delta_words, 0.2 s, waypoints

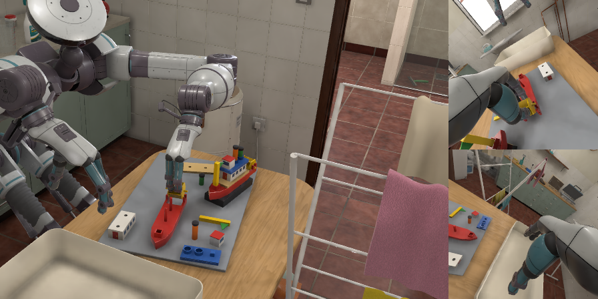R -271 627 929, 0 100 0, 90 0 -44, 119, tips 21 -14 152, 30 130 154, 6 130 155. L -87 797 1256, -3 100 -9, 12 9 99, 20, tips 21 -38 153, 30 -77 155, 6 -80 154. Camera 891, 3 48 88, 100 -7 0

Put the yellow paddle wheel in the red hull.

R right 0 L down 5 tipaway 0 close 15t501490498i500508498m500503499
